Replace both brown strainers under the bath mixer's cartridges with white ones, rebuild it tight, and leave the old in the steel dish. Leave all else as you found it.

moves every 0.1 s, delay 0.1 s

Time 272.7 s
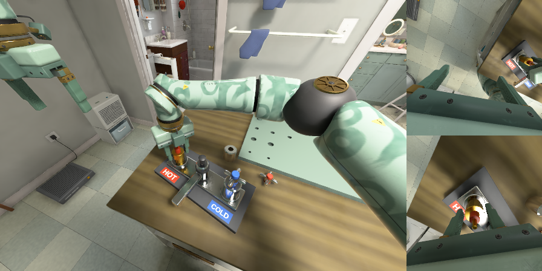C544 R479594323500600500581500559050e547531298 L416547322500600501600500491110e375514266

R501499499500445500500
R501499500499445499500
R500499500499445499500
R500499500499445500500
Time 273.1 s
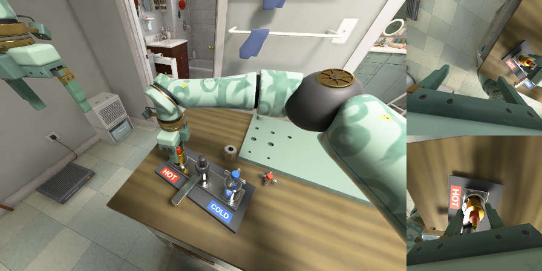C544 R479594323500600500512500599050e546529297 L416547322500600501600500491110e375514266

R500499500500445500500
R500500499500445500500
R500500499499445500500
R500499499499445500500
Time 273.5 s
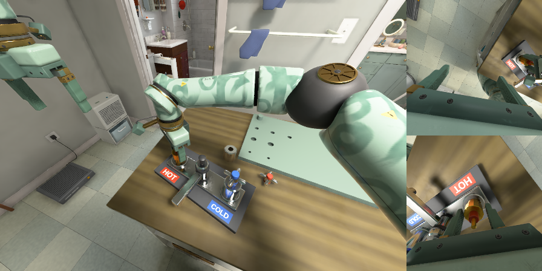C544 R479594323500600500437500577050e546527297 L416547322500600501600500491110e375514266

R500499500500445500500
R501499500500444500500
R500499499499448499500
R500500499500467499500
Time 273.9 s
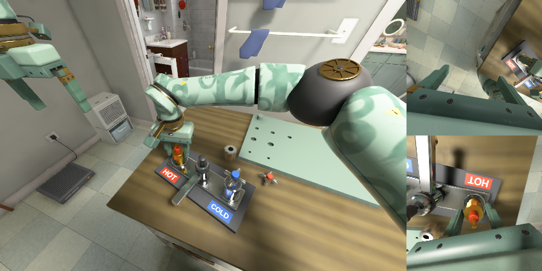C544 R479594323500600500400500507050e545525296 L416547322500600501600500491110e375514266

R500500499500488500500
hold
R501499500500500500460
R500499500500500500460
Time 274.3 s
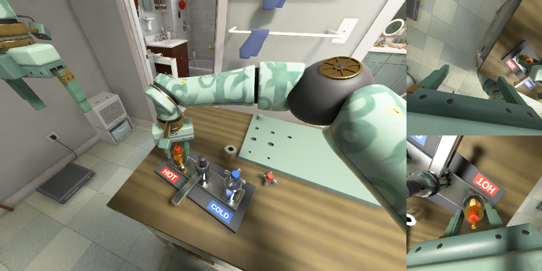C544 R479594323500600500402500478050e545525296 L416547322500600501600500491110e375514266

R500500500500500500460
R500500499500501500490
R500500499500500500490
R500500499500500500490
hold
